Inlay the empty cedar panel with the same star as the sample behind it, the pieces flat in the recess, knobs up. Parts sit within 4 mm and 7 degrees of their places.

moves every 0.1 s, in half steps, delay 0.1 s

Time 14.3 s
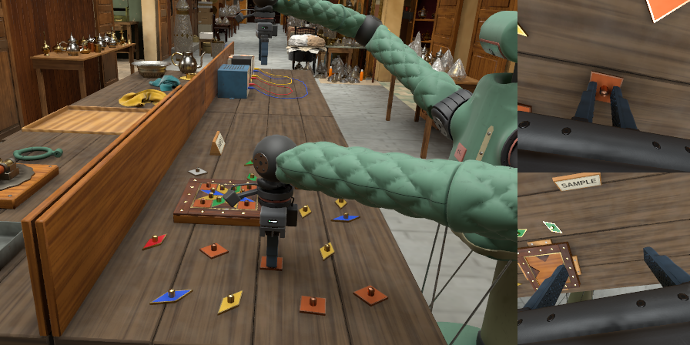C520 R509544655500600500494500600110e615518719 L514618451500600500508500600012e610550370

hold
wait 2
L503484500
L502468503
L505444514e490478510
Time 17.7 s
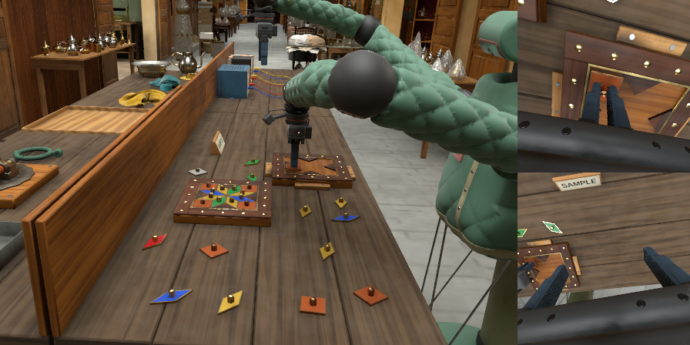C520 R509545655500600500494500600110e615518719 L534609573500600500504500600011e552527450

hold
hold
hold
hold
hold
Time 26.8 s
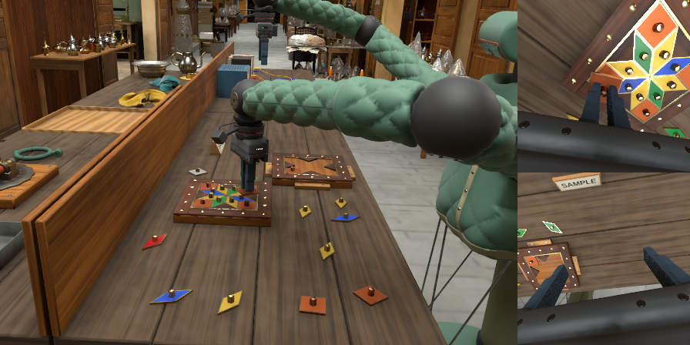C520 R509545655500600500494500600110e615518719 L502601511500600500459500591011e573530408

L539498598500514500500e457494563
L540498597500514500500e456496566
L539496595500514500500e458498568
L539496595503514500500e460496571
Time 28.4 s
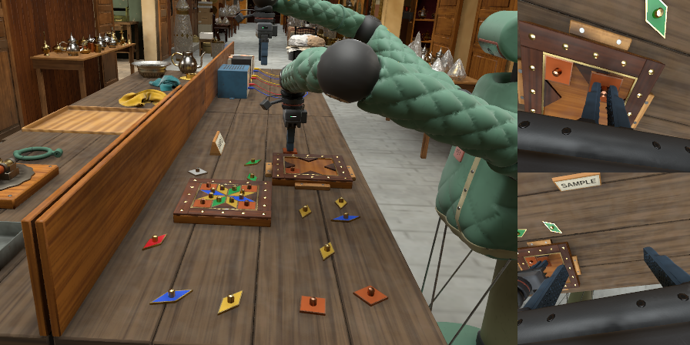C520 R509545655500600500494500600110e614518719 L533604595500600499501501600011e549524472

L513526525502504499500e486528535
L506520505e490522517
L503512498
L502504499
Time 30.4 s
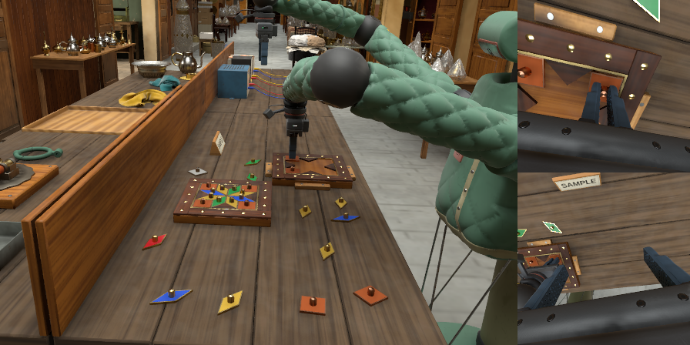C520 R509545655500600500494500600110e614518719 L534612599500600500504500600011e547528476

L498500501
L498496501
hold
hold
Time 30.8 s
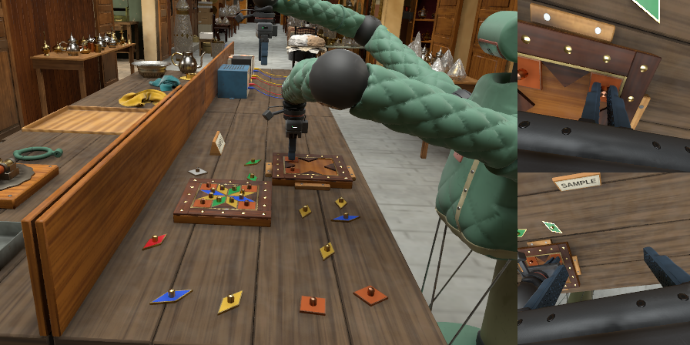C520 R509545655500600500494500600110e614518719 L534612599500600500503500600011e547529477

L502498499501500502511
hold
hold
L502496499500500500500
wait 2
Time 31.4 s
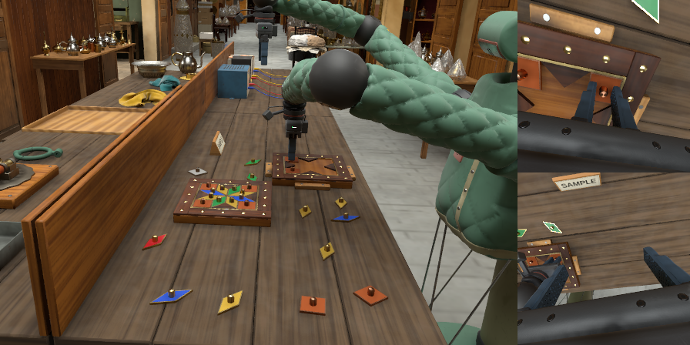C520 R509545655500600500494500600110e614518719 L534612600500600500503500600022e547529477

hold
L502484499
L503468493
L506454474500498500500
L509448451500496500500
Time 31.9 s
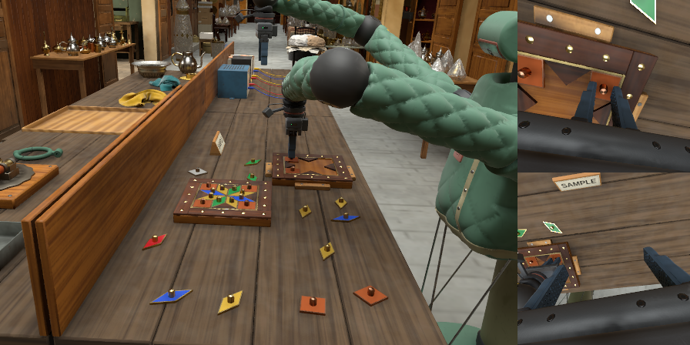C520 R509545655500600500494500600110e614518719 L534608599500600500503500600022e548526474

L512462425500492500500e516482437
L516478402500490500500e519488417
L516490392500490500500e521498406
L516496389500490500500e522504405
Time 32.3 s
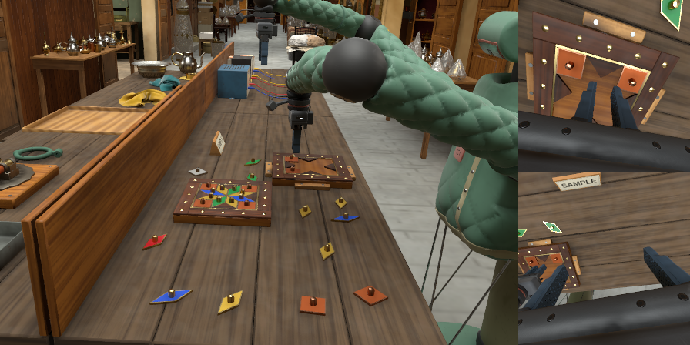C520 R509544655500600500494500600110e614518719 L537601581500600500497500600022e553522454

L517498394499490498500e526506410
L517496394499488498500e530506409
L517498394500488500500e536508407
L517498394500490500500e541510406
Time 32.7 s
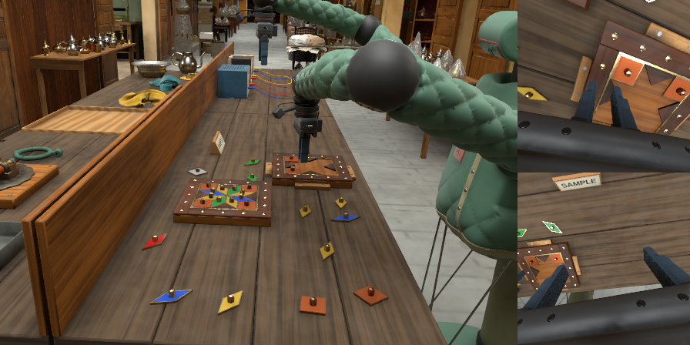C520 R509545655500600500494500600110e615518719 L540601558500600500489500599022e562521432

L517498394500490500500e543514410
L516496392497490500500e546516410
L516496392497490500500e551518414
L515498395500488500500e557520415
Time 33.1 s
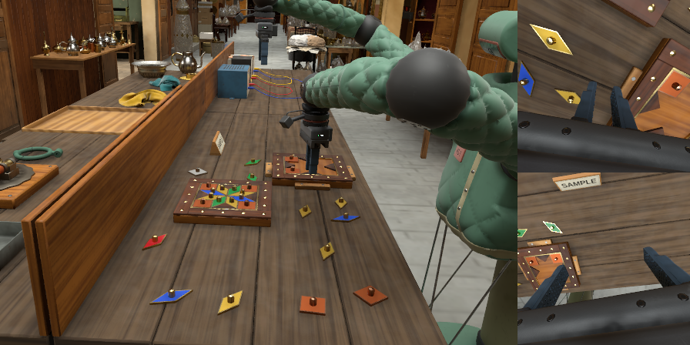C520 R509544655500600500494500600110e615518719 L543601534500600500481500598022e574524411

L516498392500488500500e563522410
L517498391500490500500e567524415
L517498391499490498500e571528417
L516496392499488498500e573530423
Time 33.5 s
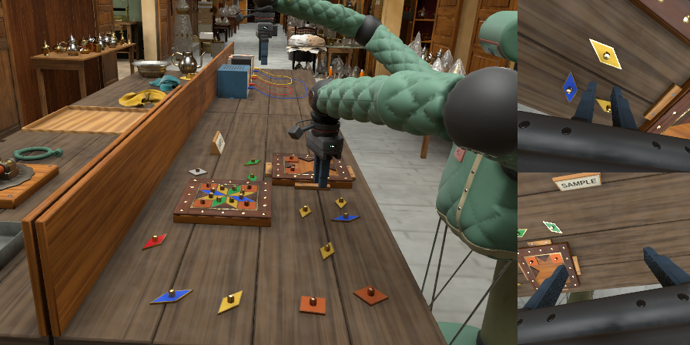C520 R509545655500600500494500600110e615518719 L547601511500600500473499596022e590528390

L517496394500488500500e576532428
L516498392498490501500e580536427
L517500394498490501500e581538434
L517498394500490500500e583542440
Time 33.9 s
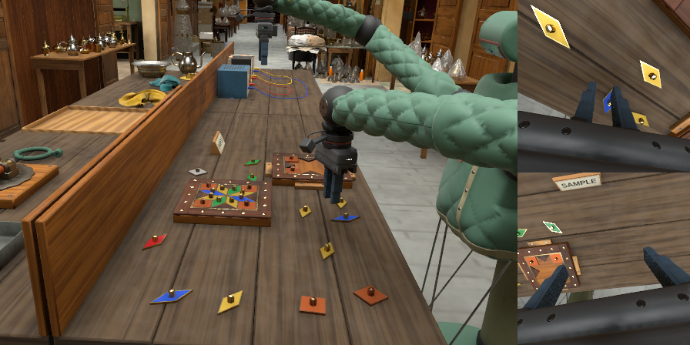C520 R509545655500600500494500600110e615518719 L550601488500600500465500594022e610536374

L516496392500488500500e588544441
L516498392499488498500e586544448
L516498392499490498500e584542456
L516498392498490501500
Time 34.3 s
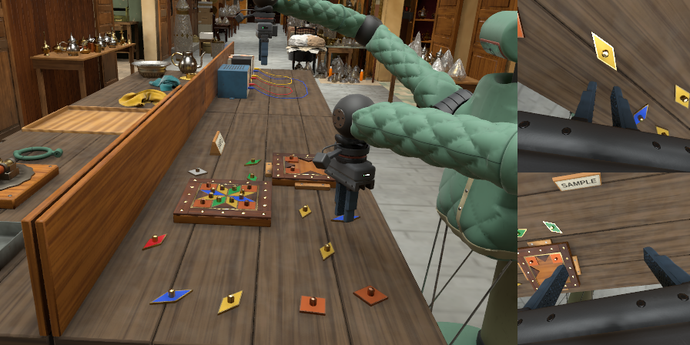C520 R509544655500600500494500600110e614518719 L553601464500600501457500590022e631545361

L517498394498488501500
L517500394499488498500
L517506394499490498500
L516514402498490501500
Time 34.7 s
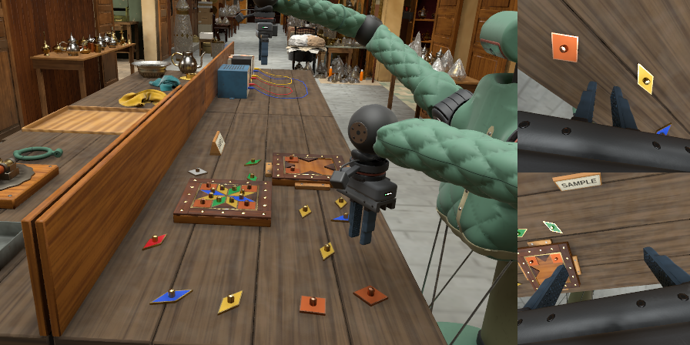C520 R509544654500600500494500600110e614518719 L556602441500600501450500587022e650558354

L510528421498492501500
L508538450500494500500
L504534478
L503526493e498498501
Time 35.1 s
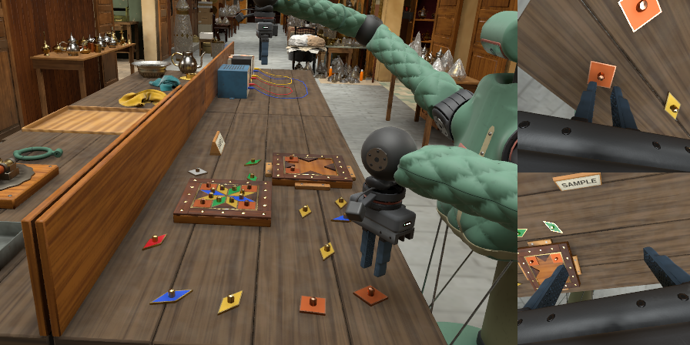C520 R509544654500600500494500600110e614518719 L559609426500600501445499584022e661565352

L501510502
hold
hold
hold
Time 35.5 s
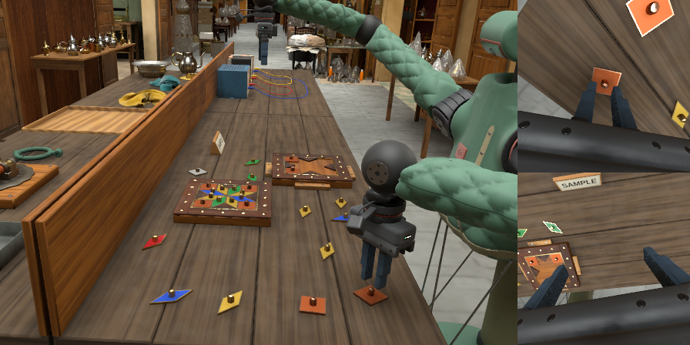C520 R509544654500600500494500600110e614518719 L558611426500600500445500584022e661565352

hold
hold
L501498502
L501498504
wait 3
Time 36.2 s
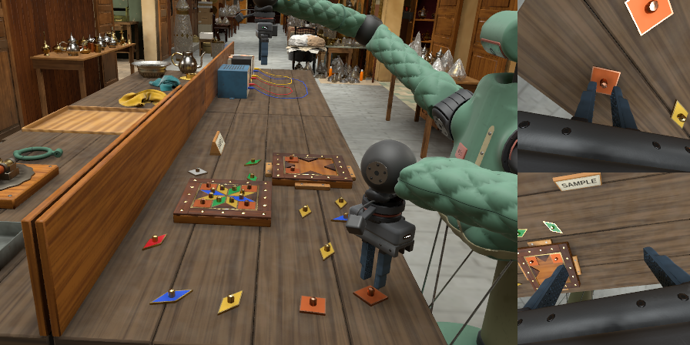C520 R509544654500600500494500600110e614518719 L558611426500600500445500584022e660565352

L503514500
L503530500
L501528502
L501518502
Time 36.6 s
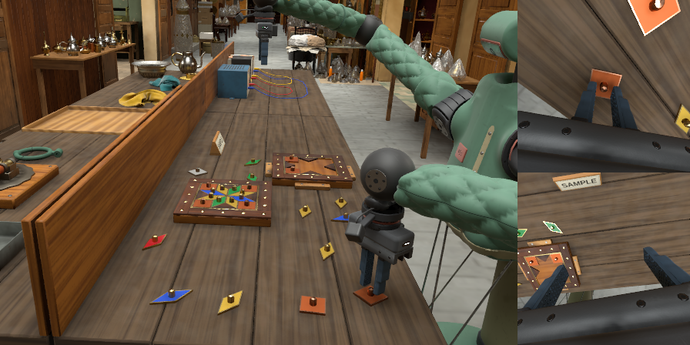C520 R509544654500600500494500600110e614518719 L558616426500600500445500584022e660566352

L503508500
hold
hold
L500496500500500500478
hold
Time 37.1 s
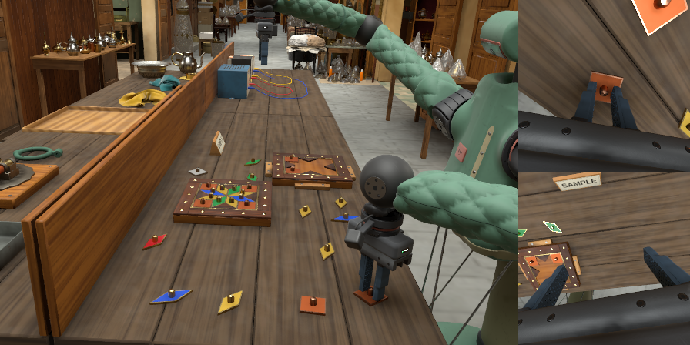C520 R509544654500600500494500600110e614518719 L558618426500600500445500584022e661566352

hold
hold
hold
hold
L503482500
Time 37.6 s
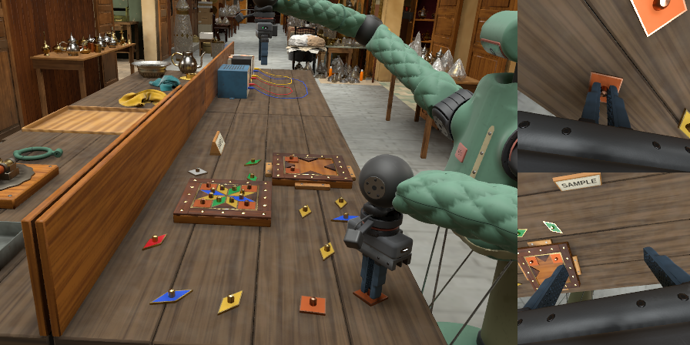C520 R509544654500600500494500600110e614518719 L558618426500600500445500584011e660566352

L504464505
L502440520500504500500
L502426540498508501500
L502436570500510500500e439452515
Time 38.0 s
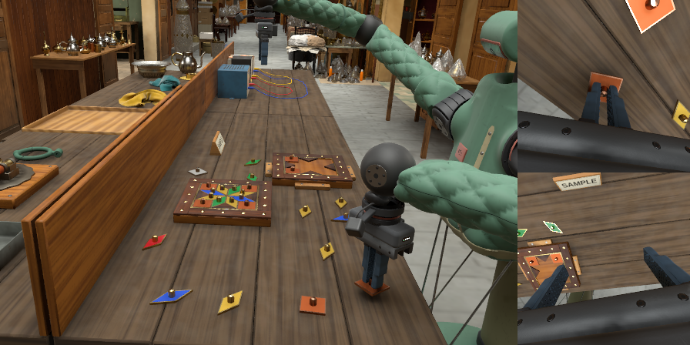C520 R509544654500600500494500600110e614518719 L558609429500600500447500585011e657563352

L502458595500512500500e425442520
L501480608500514500500e414442525
L503492614500514500500e406444531
L503496614502512499500e403446536
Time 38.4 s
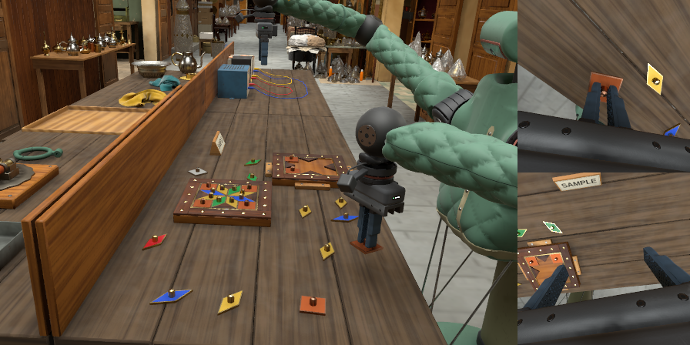C520 R509545654500600500494500600110e614518719 L558602450500600500455500589011e640550357

L505496610500512500500e403448540
L505498610501514502500e400450550
L504498611503514500500e398452557
L502498612502514499500e394454565
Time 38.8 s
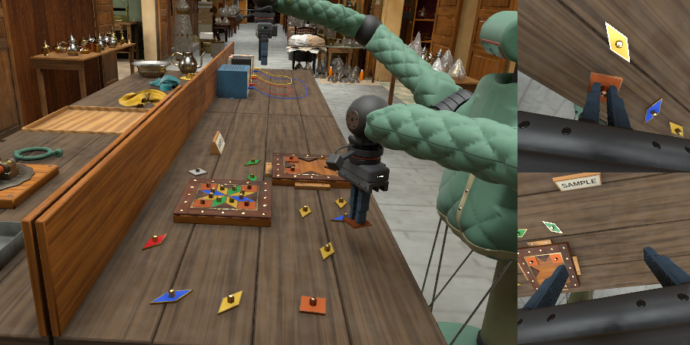C520 R509544654500600500494500600110e614518719 L559601474500600499464500593011e620539367

L502498612500512500500e394456569
L503498609501512502500e399460576
L503496609503514500500e403464580
L504496611503514500500e403468588
